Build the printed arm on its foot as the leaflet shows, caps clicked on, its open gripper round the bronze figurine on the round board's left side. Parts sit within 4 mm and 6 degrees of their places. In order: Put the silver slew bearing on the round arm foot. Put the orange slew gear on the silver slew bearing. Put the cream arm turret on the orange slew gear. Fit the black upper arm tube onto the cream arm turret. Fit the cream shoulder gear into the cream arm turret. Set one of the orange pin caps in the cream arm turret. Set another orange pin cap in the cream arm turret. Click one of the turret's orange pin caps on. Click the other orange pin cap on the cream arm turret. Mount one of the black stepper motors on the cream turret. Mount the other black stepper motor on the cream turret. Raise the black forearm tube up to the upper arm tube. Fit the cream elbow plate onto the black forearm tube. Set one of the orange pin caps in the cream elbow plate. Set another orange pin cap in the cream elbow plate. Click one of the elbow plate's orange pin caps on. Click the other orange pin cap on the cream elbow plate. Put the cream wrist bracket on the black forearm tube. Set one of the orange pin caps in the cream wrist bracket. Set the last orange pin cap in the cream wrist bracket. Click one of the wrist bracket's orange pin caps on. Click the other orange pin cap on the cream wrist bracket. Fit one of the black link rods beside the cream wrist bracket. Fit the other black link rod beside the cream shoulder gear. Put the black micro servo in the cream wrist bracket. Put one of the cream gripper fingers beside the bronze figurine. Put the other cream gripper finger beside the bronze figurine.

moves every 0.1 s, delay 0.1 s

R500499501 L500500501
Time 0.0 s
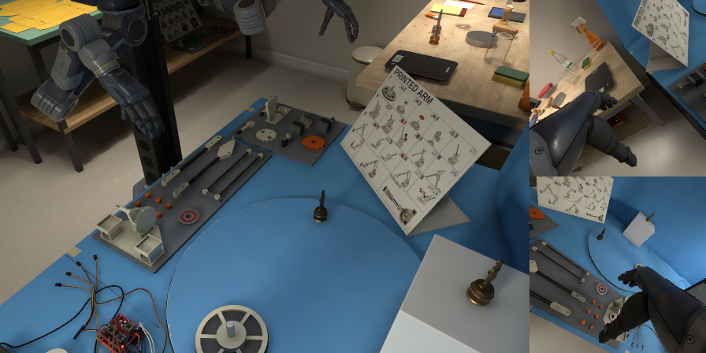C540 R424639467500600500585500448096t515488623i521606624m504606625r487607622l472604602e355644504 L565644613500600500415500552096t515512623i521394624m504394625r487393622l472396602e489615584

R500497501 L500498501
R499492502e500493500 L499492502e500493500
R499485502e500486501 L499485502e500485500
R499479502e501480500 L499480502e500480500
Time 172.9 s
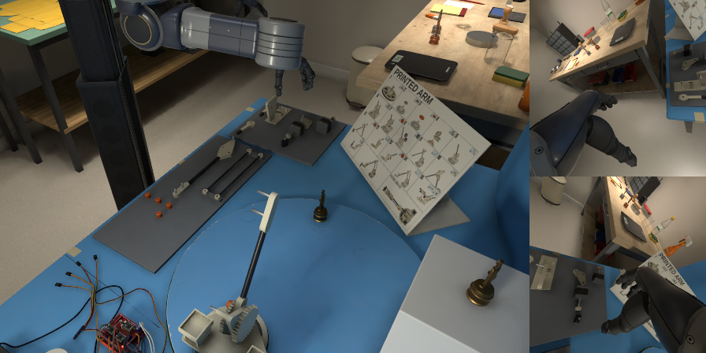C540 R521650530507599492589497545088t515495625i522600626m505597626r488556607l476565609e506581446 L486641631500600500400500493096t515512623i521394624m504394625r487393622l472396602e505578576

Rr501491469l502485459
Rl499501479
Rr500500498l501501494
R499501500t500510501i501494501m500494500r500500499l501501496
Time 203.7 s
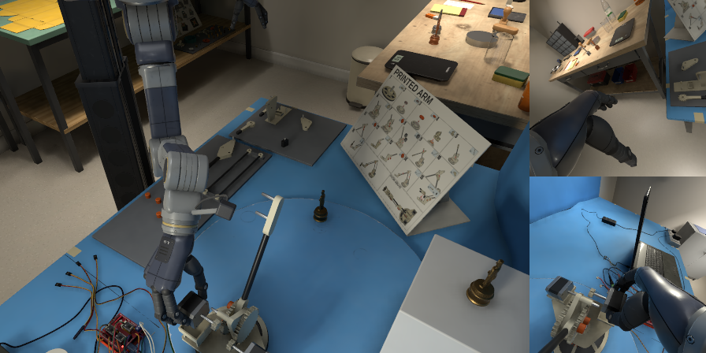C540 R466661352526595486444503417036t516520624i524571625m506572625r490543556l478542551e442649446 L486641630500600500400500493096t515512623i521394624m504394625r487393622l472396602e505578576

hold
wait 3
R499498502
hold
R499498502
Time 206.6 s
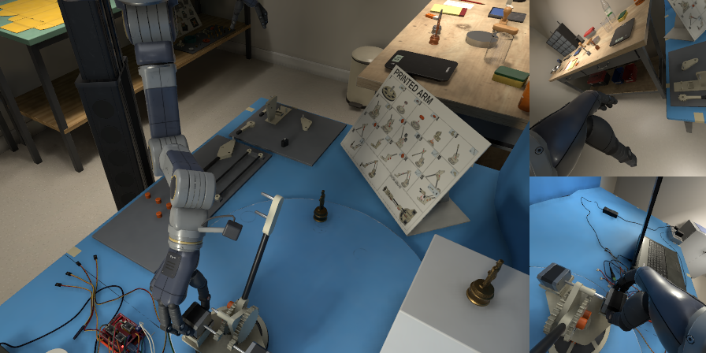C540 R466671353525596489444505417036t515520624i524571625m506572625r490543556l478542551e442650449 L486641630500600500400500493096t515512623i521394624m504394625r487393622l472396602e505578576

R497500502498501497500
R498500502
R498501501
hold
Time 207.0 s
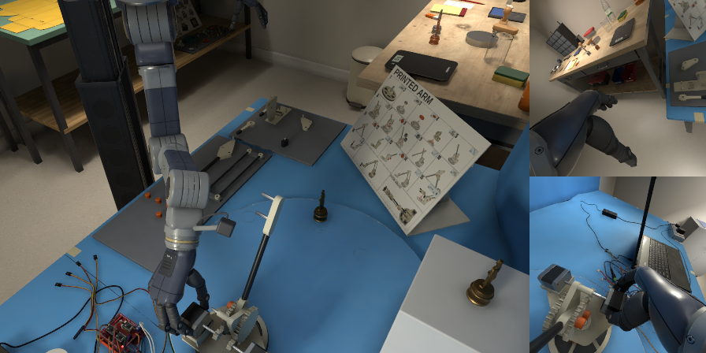C540 R466671353527595487443505418036t515520624i524571625m506572625r490543556l478542551e441651451 L486641630500600500400500493096t515512623i521394624m504394625r487393622l472396602e505578576

R498500501
R499500501
R499500501
hold
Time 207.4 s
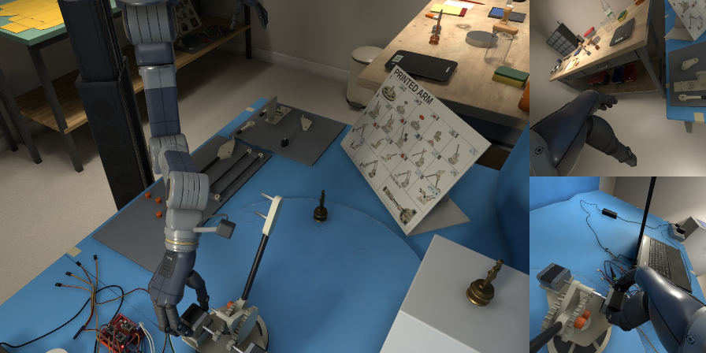C540 R466672353527595487443505418036t516520624i524571625m506572625r490543556l478542551e441651451 L486641631500600500400500493096t515512623i521394624m504394625r487393622l472396602e505578576

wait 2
R499500501t501515497i499492498m500493498
Rt501500500i500499500m500499500
Rt500499500i500502500m500501500
Rt500498500i500503500m500503500
Rt500497500i500504500m500504500
Rt500494500i500506500m500507500r500499502l500499501
Rt500495500m500505500r501496504l501498503
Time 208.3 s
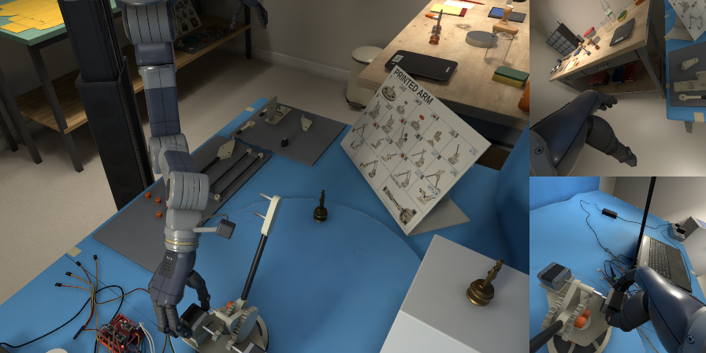C540 R466672353527595487443505418046t516516625i524576626m507577625r490543556l478541551e441651451 L486641631500600500400500493096t515512623i521394624m504394625r487393622l472396602e505578576

Rt500498500r500499505l501498505
Ri499501500r500499503
Rr500501505
R499498501l500500502
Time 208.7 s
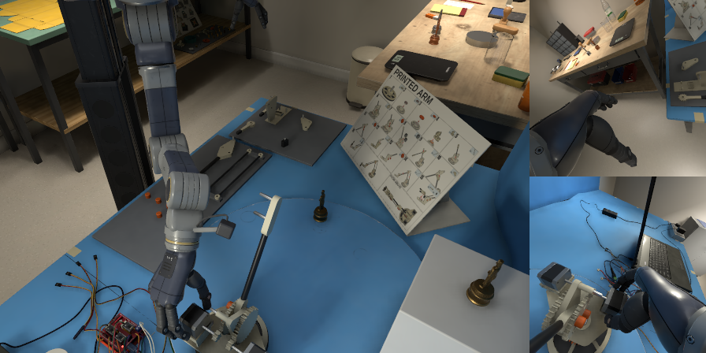C540 R466672353527595487443505418051t516514625i524580626m507580625r490541561l479539556e441651451 L486641631500600500400500493096t515512623i521394624m504394625r487393622l472396602e505578576

R498495502500499499500t499501500
R497489503r500500502l500500502
R494482504l500500502
R493478504r500499501
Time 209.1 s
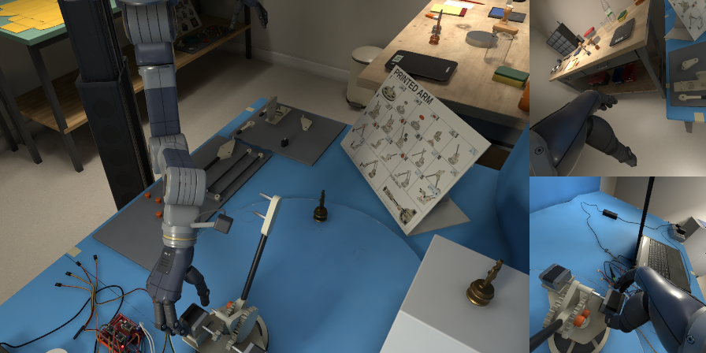C540 R464667355528595487444505417050t515514625i523580626m507580625r490541565l478539559e441651451 L486641631500600500400500493096t515512623i521394624m504394625r487393622l472396602e505578576

R493479503r500499501
R495485502
R497493501
hold
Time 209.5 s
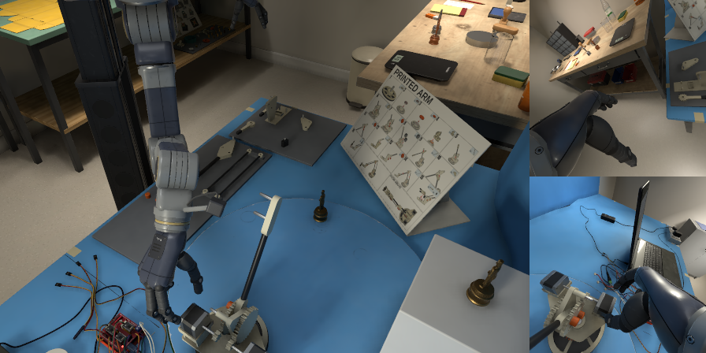C540 R463662355528595487444505417050t515514625i523580626m507580625r490540566l478539559e441650449 L486641631500600500400500493096t515512623i521394624m504394625r487393622l472396602e505578576

hold
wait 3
Re505500502
Re513501504
Re517501505
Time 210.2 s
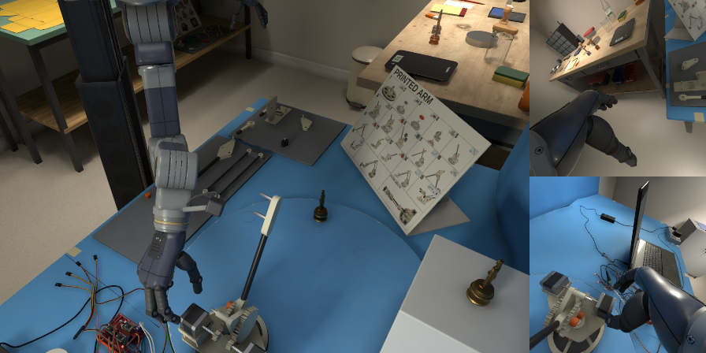C540 R463661355528595487444505417050t515514625i523580626m507580625r490540566l478539559e444650450 L486641631500600500400500493096t515512623i521394624m504394625r487393622l472396602e505578576

Re518500506
Re518499505
Re518498505
Re518498505
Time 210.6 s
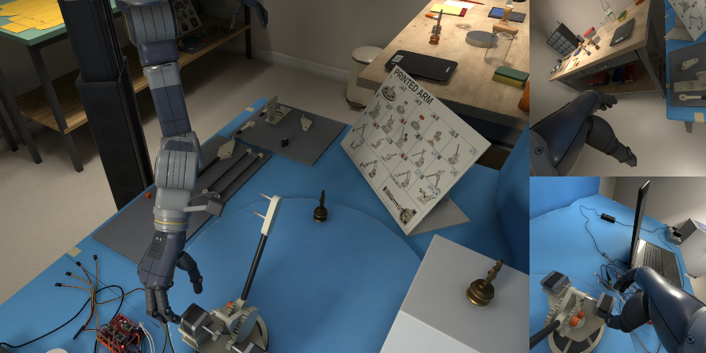C540 R463662355528595487444505417050t515514625i523580626m507580625r490540566l478539559e452650452 L486641631500600500400500493096t515512623i521394624m504394625r487393622l472396602e505578576

Re519497505
Re520496505
Re521495504
R499499500e522494504
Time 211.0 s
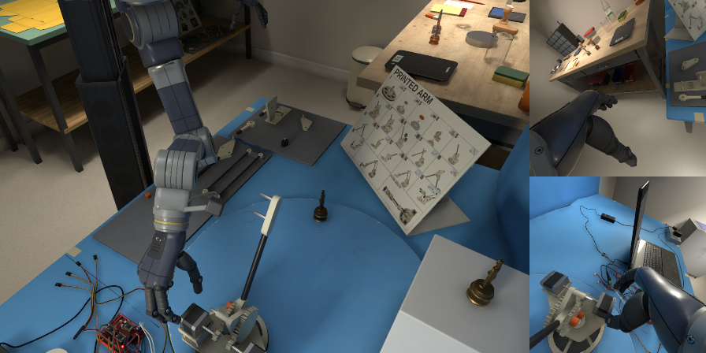C540 R463662355528595487444505417050t515514625i523580626m507580625r490540566l478539559e461648453 L486641631500600500400500493096t515512623i521394624m504394625r487393622l472396602e505578576

Re523493504
R499499500499500500500e523491504
Re524490504
Re526487503
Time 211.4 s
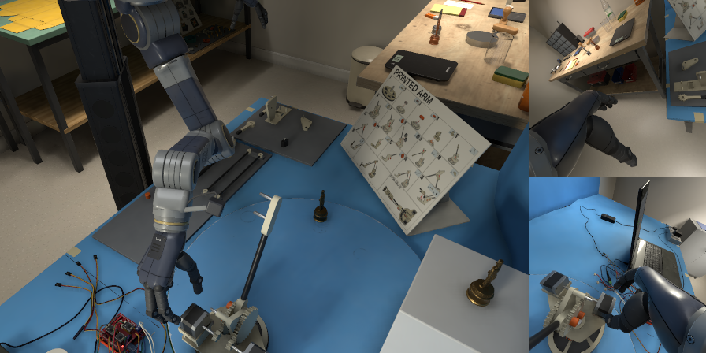C540 R463662355528595487444505417050t515514625i523580626m507580625r490540566l478539559e471644455 L486641631500600500400500493096t515512623i521394624m504394625r487393622l472396602e505578576

Re527485502
R499499501e527483501
Re527480500
R498499502e524480501
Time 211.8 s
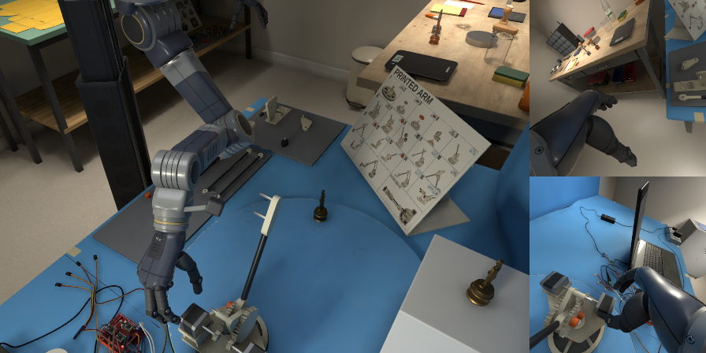C540 R463662355528595487444505417050t515514625i523580626m507580625r490540566l478539559e483637455 L486641631500600500400500493096t515512623i521394624m504394625r487393622l472396602e505578576

R498498507e510493505
R498498514e499505512
R500497525e496511521
R502495535e495512531
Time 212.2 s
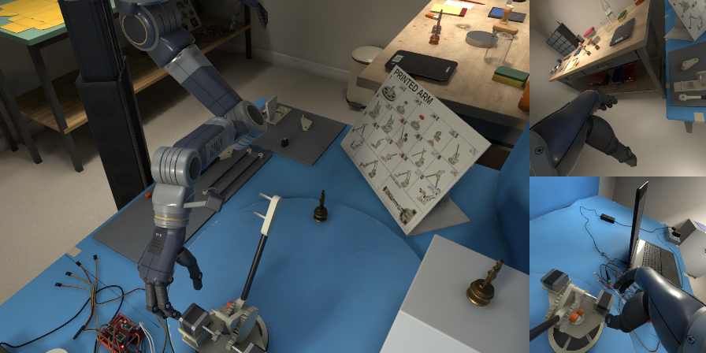C540 R463661359528595487444505417050t515514625i523580626m507580625r490540566l478539559e485637461 L486641631500600500400500493096t515512623i521394624m504394625r487393622l472396602e505579576

R507494543
R512494549
R517494551501500500500
R519493550
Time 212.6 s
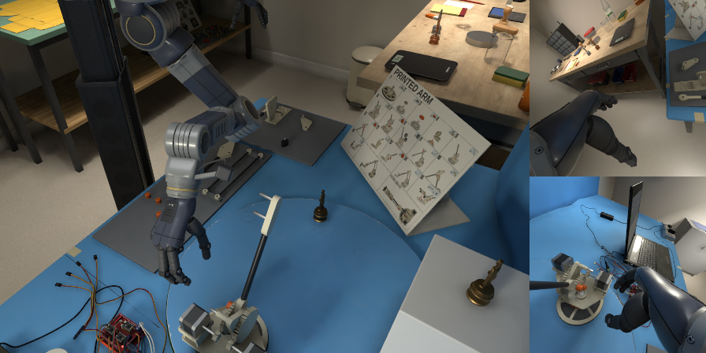C540 R467659379528595486444504417050t515514625i523580626m507580625r490540566l478539559e480643480 L486641631500600500400500493096t515512623i521394624m504394625r487393622l472396602e505578576

R519493550e483503547
R520494550e483499547
R520494550e481495547
R520494550e481491546
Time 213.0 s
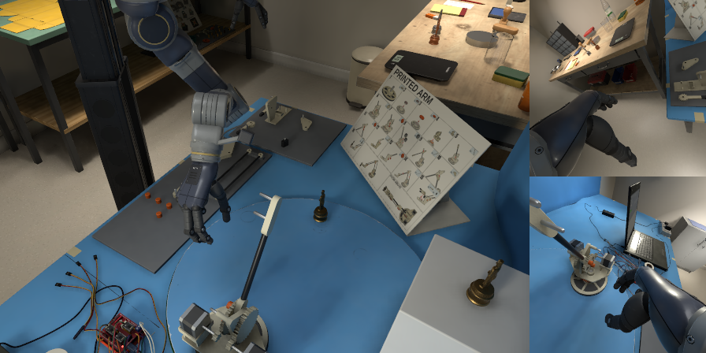C540 R476656401528595486444504417050t515514625i523580626m507580625r490540566l478539559e471643502 L486641631500600500400500493096t515512623i521394624m504394625r487393622l472396602e505578576

R521494550
R521494550
R520494550
R520495549
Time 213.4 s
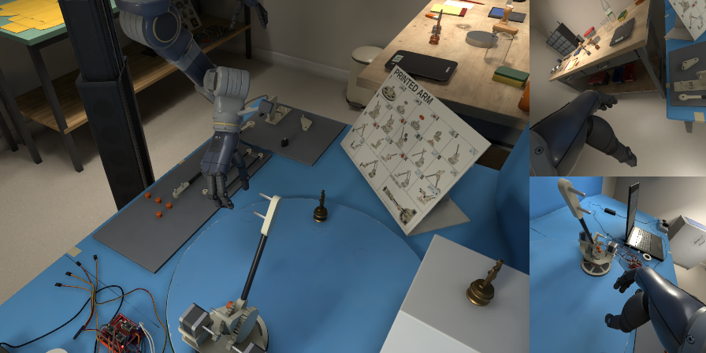C540 R486653423528595486444504417050t515514625i523580626m507580625r490540566l478539559e461637521 L486641631500600500400500493096t515512623i521394624m504394625r487393622l472396602e505578576

R518495544
R515496537
R512497527
R507498517
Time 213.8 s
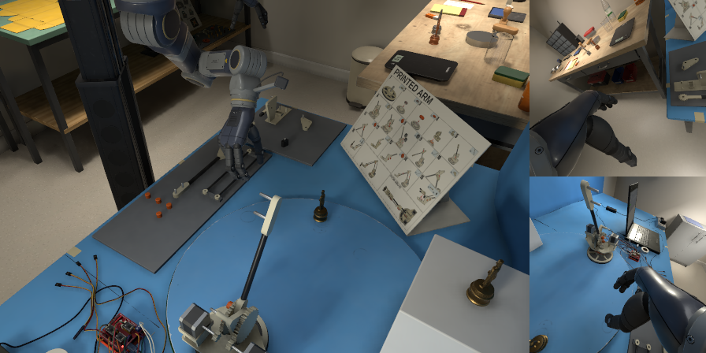C540 R493651441528595486444504417050t515514625i523580626m507580625r490540566l478539559e451632530 L486641631500600500400500493096t515512623i521394624m504394625r487393622l472396602e505578576

R503499507
R500500501
hold
hold
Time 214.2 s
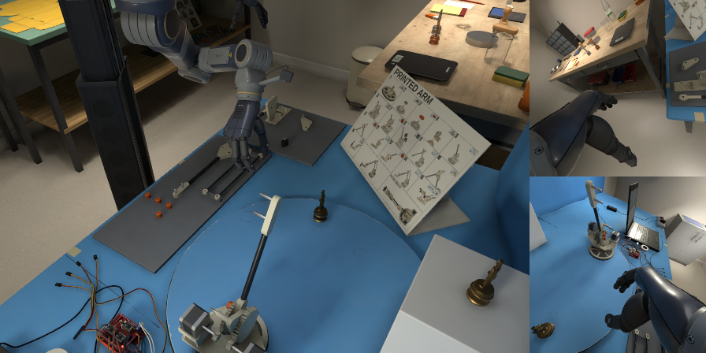C540 R495651444528595487444505417050t515514625i523580626m507580625r490540566l478539559e451631531 L486641631500600500400500493096t515512623i521394624m504394625r487393622l472396602e505578576

hold
hold
R499501498
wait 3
B497499499
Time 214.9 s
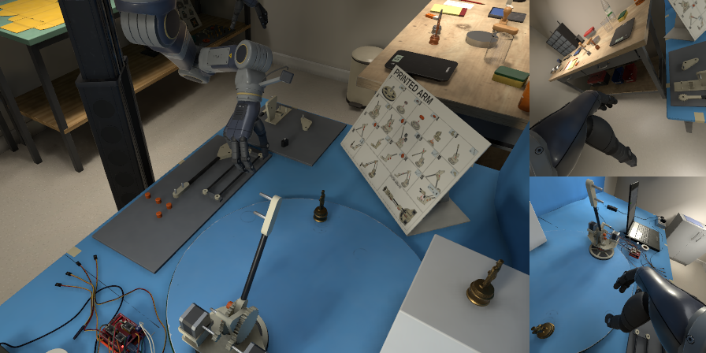C540 R495651444528595487444505417050t515514625i523580626m507580625r490540566l478539559e451631530 L486641631500600500400500493096t515512623i521394624m504394625r487393622l472396602e505578576

B489495497
B477490493
B465485489
B455482487
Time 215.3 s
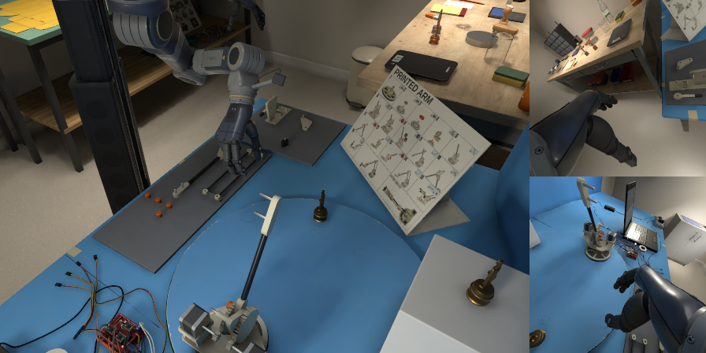C540 R482651436527595486442505419050t515514625i523580626m507580625r490540566l478539559e442631525 L478641623500600500400500496096t515512623i521394624m504394625r487393622l472396602e497578570

B448479485
B444477484
B444477483
B446478484
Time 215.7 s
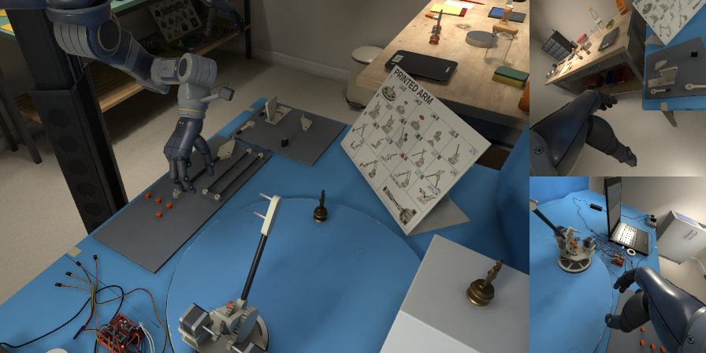C540 R452651421527595485438505422050t515514625i523580626m507580625r490540566l478539559e418631513 L458641608500600500400500501096t515512623i521394624m504394625r487393622l472396602e476578554

B451480485
B458482487
B468486490
B479491494
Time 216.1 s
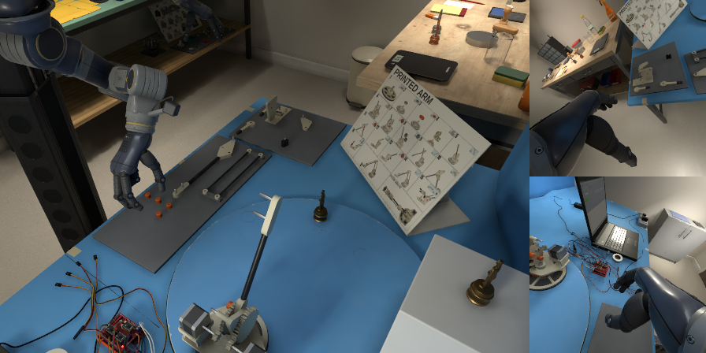C540 R433651412526595484435505424050t515514625i523580626m507580625r490540566l478539559e400631503 L444640599500600500400500504096t515512623i521394624m504394625r487393622l472396602e458578542

hold
hold
hold
hold
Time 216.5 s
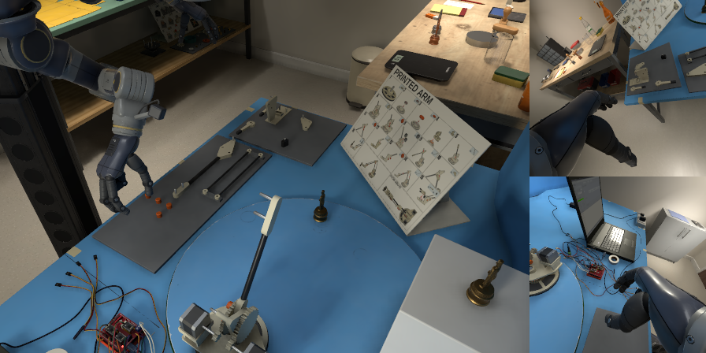C540 R432651411526595484435505424050t515514625i523580626m507580625r490540566l478539559e397631502 L444641598500600500400500504096t515512623i521394624m504394625r487393622l472396602e456578541

hold
hold
hold
hold
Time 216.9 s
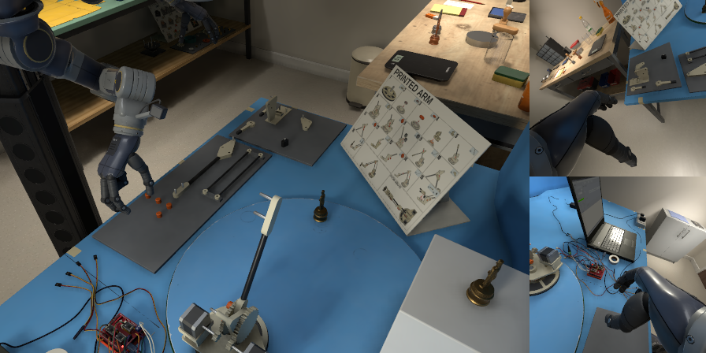C540 R431651411526595484435505424050t515514625i523580626m507580625r490540566l478539559e397631502 L443641598500600500400500504096t515512623i521394624m504394625r487393622l472396602e456578542

hold
hold
Li501500500r500507501l500501500
Li502500500m501500500r500533498l502518507
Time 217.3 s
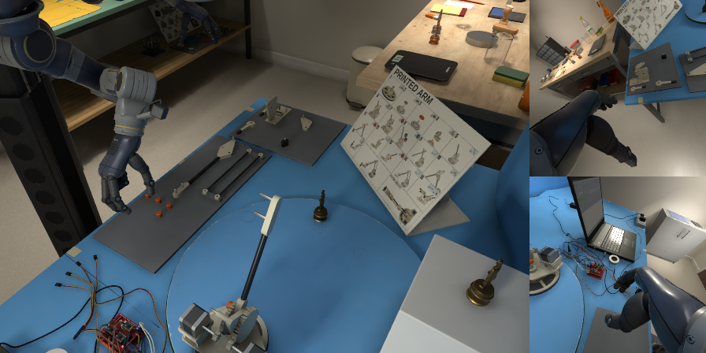C540 R431651411526595484435505424050t515514625i523580626m507580625r490540566l478539559e397631502 L444641598500600500400500504096t515512623i522394624m504394625r487397622l472397603e456578541

Lm502500500r502562474l505549500
Li502500500r502556453l507563475
Lr503532451l505546452
Ll503518460
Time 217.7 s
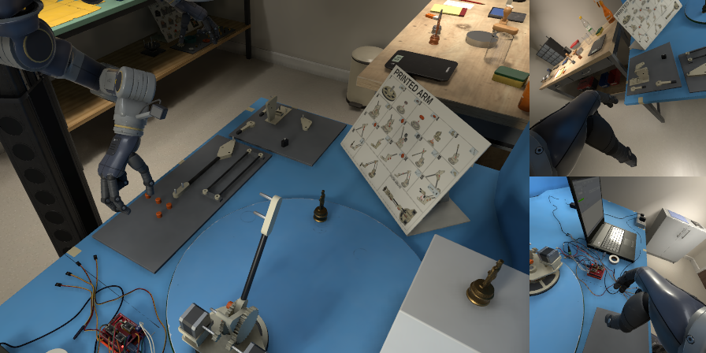C540 R431651411526595484435505424050t515514625i523580626m507580625r490540566l478539559e397631502 L444641598500600500400500504096t515512623i524395624m506394625r490459580l478461582e456578541

Lr500501490l501500479
Ll501500496
L499500497t500493501i500510501m500508500r500499496l500499497
L501503492t500488501i500515501m500512500l500499498
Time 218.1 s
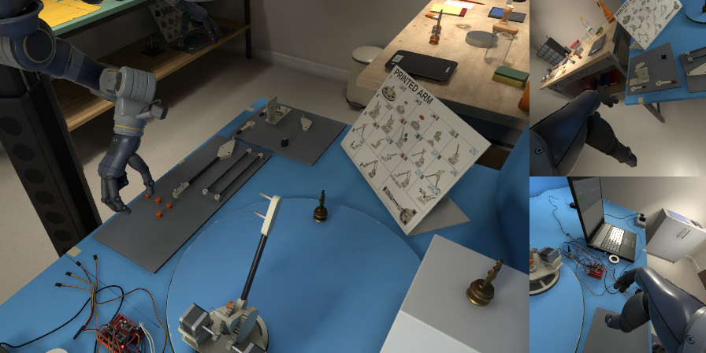C540 R431651411526595484435505424050t515514625i523580626m507580625r490540566l478539559e397631502 L444641597500600500400500504094t515509624i524401625m506398625r490460568l479462561e456578541

L503508485t500488501i500514500m500512500
L506512477500501500500t500487500i500511500m500512500
L509516468t500487500i500505500m500512500e487500461
L511520461500501500500t500494500i500506500m500506500e482495451
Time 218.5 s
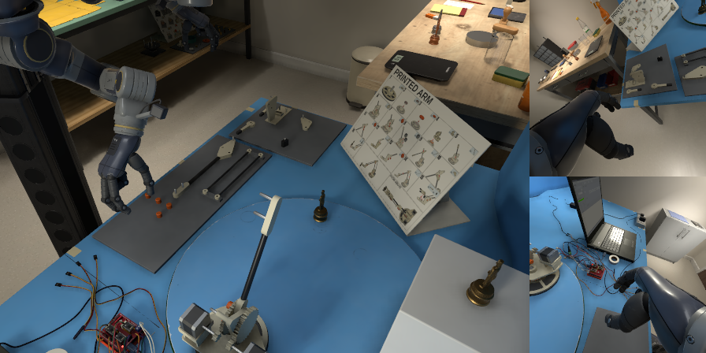C540 R431651411526595484435505424050t515514625i523580626m507580625r490540566l478539559e397631502 L447648586500600500400500505064t515492624i524414625m506414625r490459566l479461560e453579529

L512522457500502500500t500495500m500505500e476496448
L512523456t500496500e471494449
L513523456500501500500t501483499i499507500m500508499r500500498l500500498e467492452
L513522456t500497500i500502500m500502500r501500500l501500500e464493457
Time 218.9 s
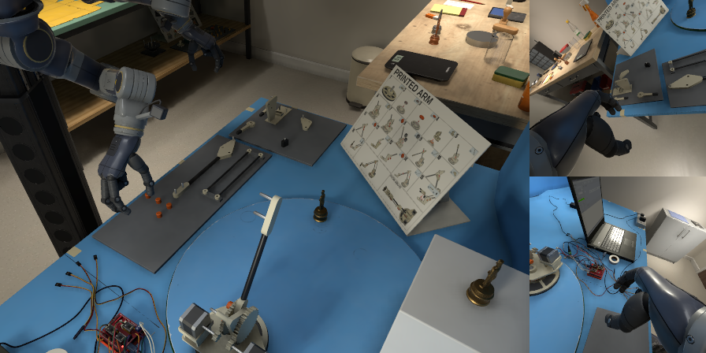C540 R431651411526595484435505424050t515514625i523580626m507580625r490540566l478539559e397631502 L453657569500600500400500507053t515486624i524418625m506417625r490459566l478461559e440577507

L513523456500502499500t500503500i500499500e465493463
L513523456r500500501l500500501e466493470
L513523456500502500500i500498500e468494475
L514523456e466500476
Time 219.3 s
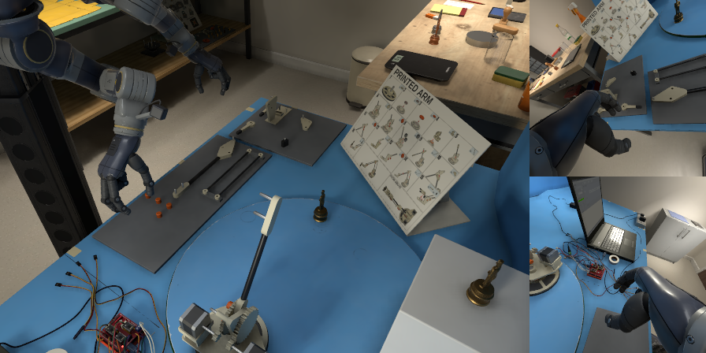C540 R431651411526595484435505424050t515514625i523580626m507580625r490540566l478539559e397631502 L459669547500600500401500510056t515489624i524417625m506418625r490460566l478461559e425574494

L514523457500501500500e458516474
L513523457500502500500e458521477
L513523458e462520483
L512524461500501499500
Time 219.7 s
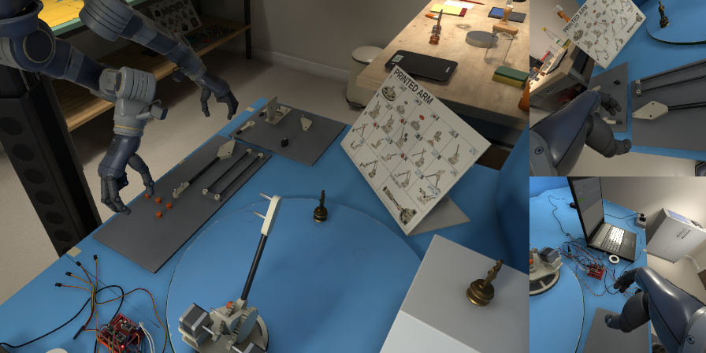C540 R431651411526595484435505424050t515514625i523580626m507580625r490540566l478539559e397631502 L465678530499600500401499512056t515489624i524417625m506418625r490460566l478461559e408581484

L510523468500501499500
L507520476500501500500e495508499
L504517485e502505501
L502512493e502506501
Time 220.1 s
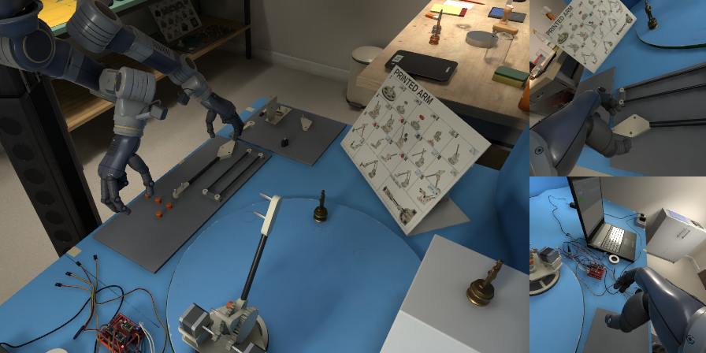C540 R431651411526595484435505424050t515514625i523580626m507580625r490540566l478539559e397631502 L468688518499600500401499513056t515489624i524417625m506418625r490460566l478461559e404585483

L500507498e500505500
Le500502500
hold
hold
hold
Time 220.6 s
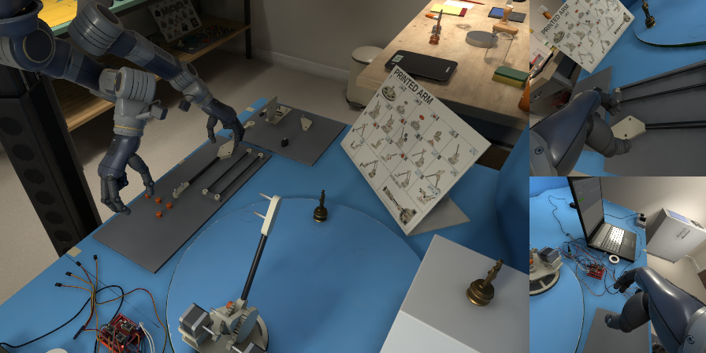C540 R431651411526595484435505424050t515514625i523580626m507580625r490540566l478539559e397631502 L468689518499600500401499513056t515489624i524417625m506418625r490460566l478461559e404587483

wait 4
L499505500e502504501
L499511501500501499500e505507502
L499516501e507509503
L499517501e504513503
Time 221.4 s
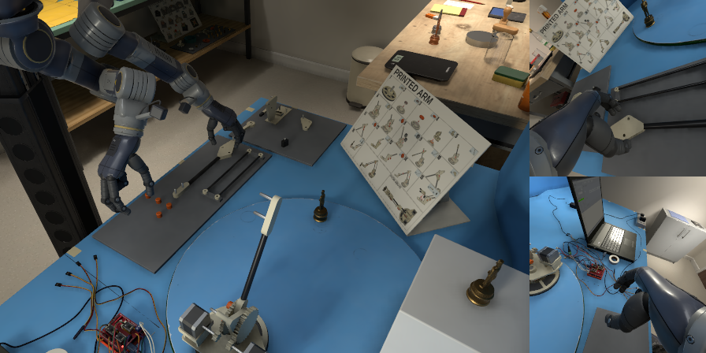C540 R431651411526595484435505424050t515514625i523580626m507580625r490540566l478539559e397631502 L468693518500600500401500514056t515489624i524417625m506418625r490460566l478461559e406589484

L500513501e505509503
L499508501e505503502
L499504500
L499501500
